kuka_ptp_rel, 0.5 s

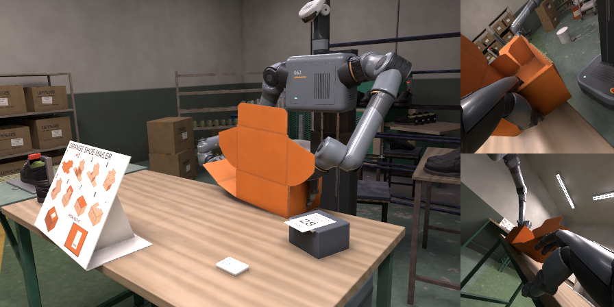R joints -15 26 14 89 119 -83 -98, 400 -264 812, 33 71 -62, 25 56 79, 75, tips 17 1 124, 28 93 125, 6 93 124, -17 94 121. L joints 79 55 -127 74 -6 45 57, 531 191 814, 0 0 -100, 16 99 0, 4, tips 17 -38 123, 25 -58 123, 6 -59 124, -14 -59 120. Torso joints 696. Base. Camera 1584 755 1239, -75 -63 -21, -64 77 -4

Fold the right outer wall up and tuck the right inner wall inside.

R: PTP_REL {A1 -3.04, A2 4.14, A3 -4.24, A4 25.03, A5 -6.93, A6 12.89, A7 19.86}
R: GRIP(75.6)
R: SET_middle({middle_x 0.0, middle_y 0.8, middle_z 1.0})
L: PTP_REL {A1 0.03, A2 0.13, A3 0.00, A4 0.18, A5 -0.06, A6 -0.06, A7 -0.01}
L: GRIP(0.0)
